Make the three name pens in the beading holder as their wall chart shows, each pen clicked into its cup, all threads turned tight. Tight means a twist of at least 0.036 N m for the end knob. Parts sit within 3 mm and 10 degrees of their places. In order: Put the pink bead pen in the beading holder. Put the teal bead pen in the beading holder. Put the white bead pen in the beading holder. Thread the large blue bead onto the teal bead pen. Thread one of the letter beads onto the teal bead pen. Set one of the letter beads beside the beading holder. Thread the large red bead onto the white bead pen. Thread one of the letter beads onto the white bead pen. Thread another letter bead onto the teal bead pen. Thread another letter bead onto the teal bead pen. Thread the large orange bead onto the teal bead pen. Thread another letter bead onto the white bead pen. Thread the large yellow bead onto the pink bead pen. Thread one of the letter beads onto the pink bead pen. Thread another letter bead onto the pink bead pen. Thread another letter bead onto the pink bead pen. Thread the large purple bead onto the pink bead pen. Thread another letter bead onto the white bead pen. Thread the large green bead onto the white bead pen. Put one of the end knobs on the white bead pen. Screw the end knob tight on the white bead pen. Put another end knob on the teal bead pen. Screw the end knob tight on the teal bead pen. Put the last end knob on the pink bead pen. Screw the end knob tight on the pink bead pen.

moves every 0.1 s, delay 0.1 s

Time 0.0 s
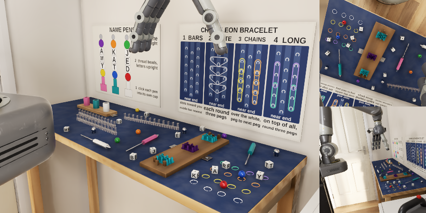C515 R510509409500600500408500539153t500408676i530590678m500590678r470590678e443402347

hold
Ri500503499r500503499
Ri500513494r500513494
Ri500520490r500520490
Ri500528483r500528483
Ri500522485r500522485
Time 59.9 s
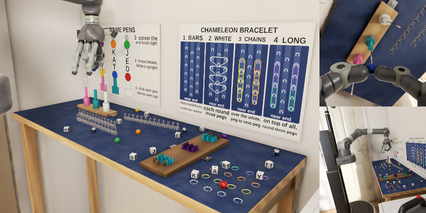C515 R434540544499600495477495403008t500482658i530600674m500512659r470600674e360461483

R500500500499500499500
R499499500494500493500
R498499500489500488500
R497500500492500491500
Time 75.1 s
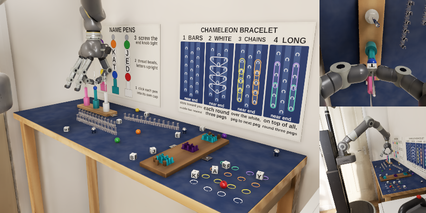C515 R434556544497600497430496429010t500482657i530596676m500514660r470603673e442443458

hold
Rr500496502
hold
Rm500496498
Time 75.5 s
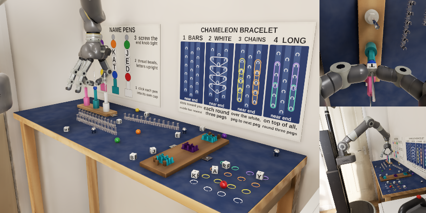C515 R434557544497600497430496429010t500482657i530594676m500514660r470600674e442443458

R500500500t500501500m500498500r500501500
R500501500t500499500m500501500
Rt500498500m500502500
R500500500500501500500t500496500m500503500
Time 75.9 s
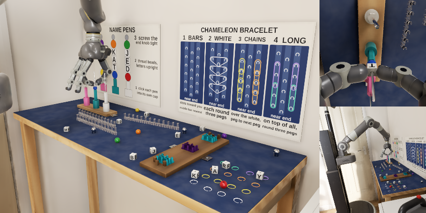C515 R434557544498600497430496429012t500481658i530594676m500515661r470600675e442443458

R501494498t500495500m500504500
R504486495501503500500t500494500i500513493m500506500r500511493
R511475488502509501500t500497500i500517491r500513492
R518466480502514503500i500521488r500514491
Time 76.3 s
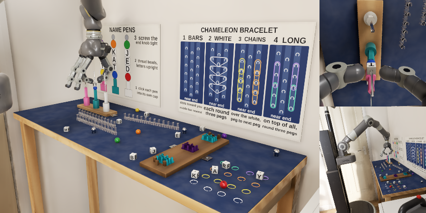C515 R435553542497600498427497432022t500476658i530600673m500520660r470605672e442441456

R525461472503519503500i500515491r500513491
R531461468504523503500i500512492r500510492
R534462466505525503500i500508493
R538465467505525503500i500505495r500505496
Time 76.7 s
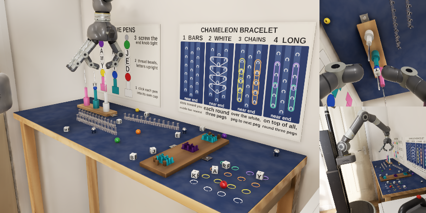C515 R447536530494600506410497457024t500475658i530621661m500522661r470619662e443429439

R543472469505525503500i500504496r500505496
R546481473505525502500i500505496r500505496
R549496481505525501500
R548511489505525500500i500505496
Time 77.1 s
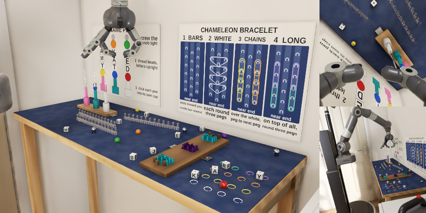C515 R466525518495598517400496495024t500475658i530622659m500522661r470623658e441419422

R542530498505525499500i500502498
R534543505506525498500
R523552510506525498500
R514557512505525497500i500502498
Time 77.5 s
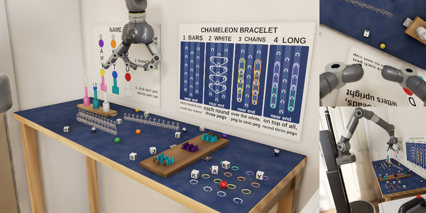C515 R484540518503597525406495533024t500475658i530623658m500522661r470625657e446423422

R508559511504522497500
R504559510503518497500
R501555508502513498500
R498547507501507498500
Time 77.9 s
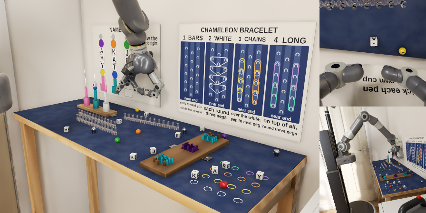C515 R488566523514595527421494561024t500475658i530623659m500522661r470625657e448431436

R497534504
R497521502500500499500
R498509501
R499502501
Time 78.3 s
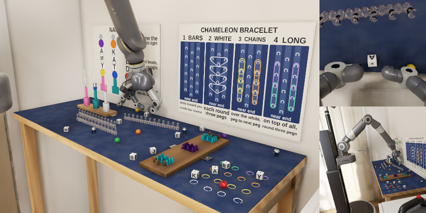C515 R487579524516595526424495564024t500475658i530623659m500522661r470625657e449439446

hold
hold
R500507500500499500500t500504500i500502498m500495499
R500513500500498500500t500505500
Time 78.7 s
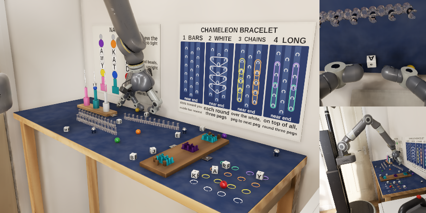C515 R487579525516595527423495564024t500475658i530623659m500522661r470625657e449439447

R500512500m500495499
R500506500t500504500m500495500
R500502500t500503500m500495500
Rt500503500m500495500
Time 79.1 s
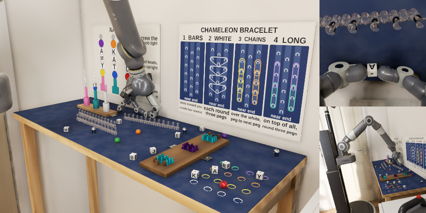C515 R487583525516595527422495563013t500480658i530622659m500516660r470625657e450442448

Rt500499500m500499500
Rt500500499i500500499m500498499r500496503
Ri500498502m500498498r500494505
R500500500t500502499i500497502m500497498r500493506
R500497500i500497502m500497499r500492506
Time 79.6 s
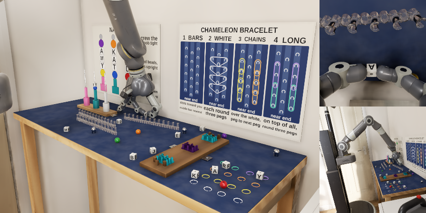C515 R487583525515595527422495563012t500480658i530621661m500515660r470621660e450442448

R500492500500499499500i500497502r500493505
R500479499500495499500
R498465500500490500500r500497502
R496452499500484500500
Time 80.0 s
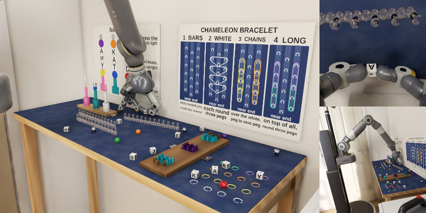C515 R487579525515595528420495560011t500480658i530613667m500514660r470613666e450439445

R493443499500479500500
R488439499500475500500
R483439499500473501500
R476443500500473501500
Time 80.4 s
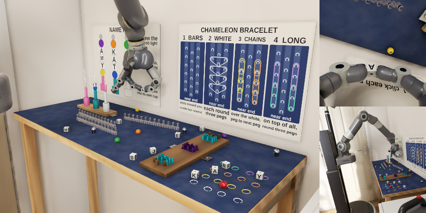C515 R483555524507595531406496534011t500480658i530612668m500514660r470612667e452430429

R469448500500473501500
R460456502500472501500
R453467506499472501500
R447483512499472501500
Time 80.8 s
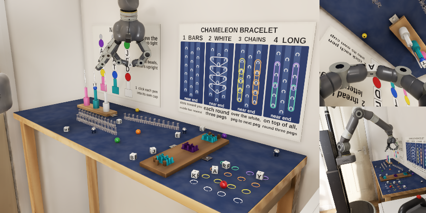C515 R470532524494595531400496493011t500480658i530612668m500514660r470611667e449424417

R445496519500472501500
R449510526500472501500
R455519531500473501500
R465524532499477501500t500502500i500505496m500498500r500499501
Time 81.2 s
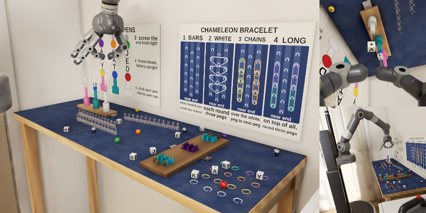C515 R446530531482595525413496452008t500481657i530612668m500513659r470611667e450426422

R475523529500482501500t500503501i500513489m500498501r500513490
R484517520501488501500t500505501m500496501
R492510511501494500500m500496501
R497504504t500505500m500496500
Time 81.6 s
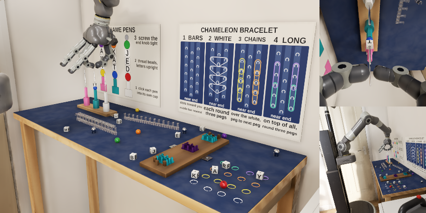C515 R434539543474595518430495429003t500484658i530617663m500510660r470620661e454438438

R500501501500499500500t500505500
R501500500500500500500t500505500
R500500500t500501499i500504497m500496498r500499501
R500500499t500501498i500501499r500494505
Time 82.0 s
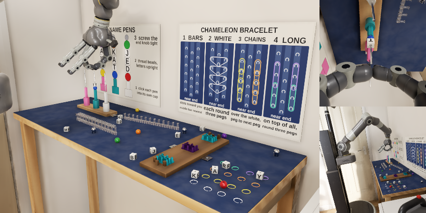C515 R433540544474595518432495427000t500488659i530620661m500508661r470624657e455439439

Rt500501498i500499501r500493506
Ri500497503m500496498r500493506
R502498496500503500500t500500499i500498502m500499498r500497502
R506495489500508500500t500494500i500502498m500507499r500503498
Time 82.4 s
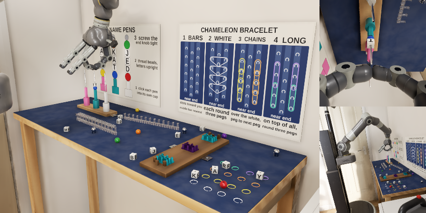C515 R434540544474595518431495427000t500488658i530620661m500507660r470618663e455439439

R515492476500517500500t500488500i500505496m500514500r500507494
R523491463500527500500t500488501i500505496m500514500r500507494
R530494453500534500500t500492500
R533499448500538500500
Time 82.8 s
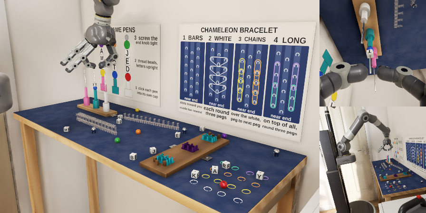C515 R440538534480595524415495448016t500479658i530623659m500518660r470622659e452430428

R535504447499539500500i500502498r500501499
R535507447497540500500
R536509447496540501500
R536510448495540501500
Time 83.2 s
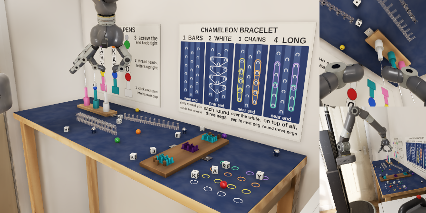C515 R456539511497595530400495506024t500475658i530623659m500522660r470624657e439416412

R536511448494539502500
R535512449494539503500
R536513449495540504500
R536513449495540504500
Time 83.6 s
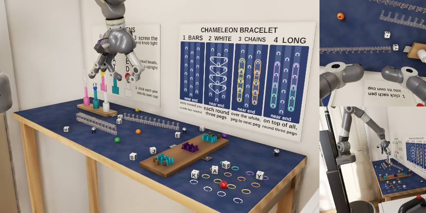C515 R473544488509597521422494563024t500475658i530623659m500523660r470624657e430410410

R536514449496540505500
R536515450497539505500
R536516449498539505500
R536516448498540506500
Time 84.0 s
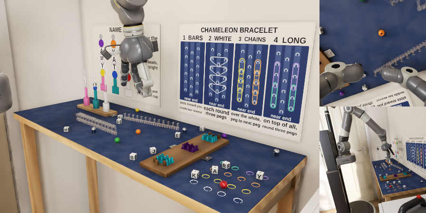C515 R489550465511599509474494596024t500475658i530623659m500523660r470624657e432412409

R535517448499540506500
R535518448501539505500
R535518447502539505500
R535518447503540505500
